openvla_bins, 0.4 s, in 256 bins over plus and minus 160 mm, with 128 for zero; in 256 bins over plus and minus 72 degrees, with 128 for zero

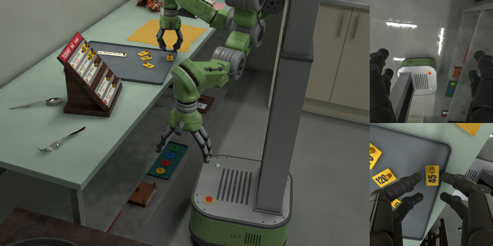R -67 -340 2060, -4 83 56, 100 0 7, 28, tips 19 -22 146, 18 22 146, -18 22 147, -18 -22 147. L -2 83 1384, -4 83 55, -96 -19 21, 126, tips 18 74 147, 18 -74 147, -18 -74 147, -18 74 147. Base. Camera 927, 4 -83 -56

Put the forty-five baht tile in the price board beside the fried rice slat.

129 147 140 128 129 128 36 128 133 128 128 124 128 128 122 128 128 134 128 128 128 128 128 128 128 255 128 128 128 128 128 128 128 128 128 128 128 128 128 128 128
